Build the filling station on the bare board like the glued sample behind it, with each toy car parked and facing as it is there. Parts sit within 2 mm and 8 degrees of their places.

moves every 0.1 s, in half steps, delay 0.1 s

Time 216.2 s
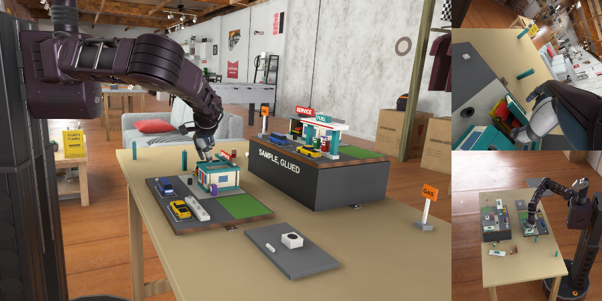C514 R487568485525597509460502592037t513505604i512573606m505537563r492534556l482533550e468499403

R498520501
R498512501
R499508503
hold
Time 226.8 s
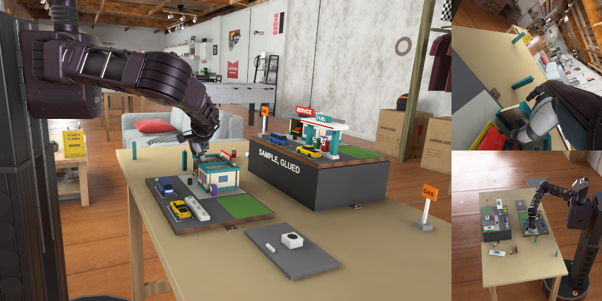C514 R482571496519596520457490590040t512503605i513575606m506537563r492534555l482533550e471506409

R497438502
R497428502
R498446501
R498476501
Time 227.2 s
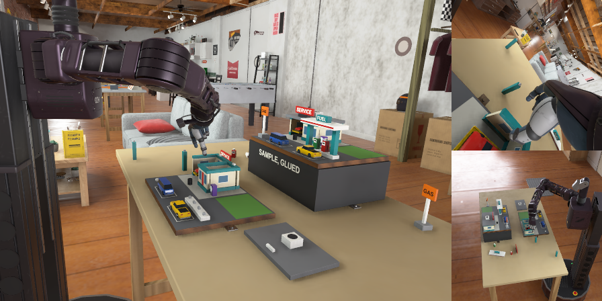C514 R482560496519596520457490590040t512503605i513575606m506537563r492534555l482533550e471500407

hold
hold
R509500525500502500500t500505500i500495500
R520500546498506501500t500511500i500489500e522492543
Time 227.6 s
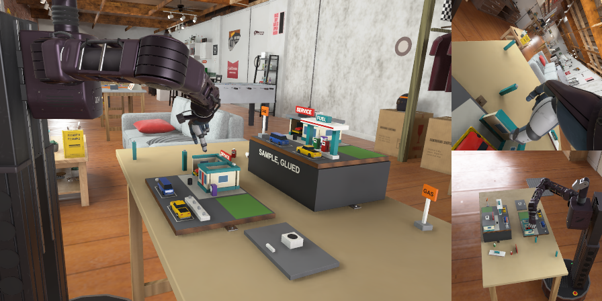C514 R482558496519596520457490590040t512503605i513575606m506537563r492534555l482533550e470499407

R530500568497516502500t500511500i500489500e531478570
R532500576496524505500t500510500i499489500
R535498581494532506500t500508500i500495500
R538494582493536508500t500499500
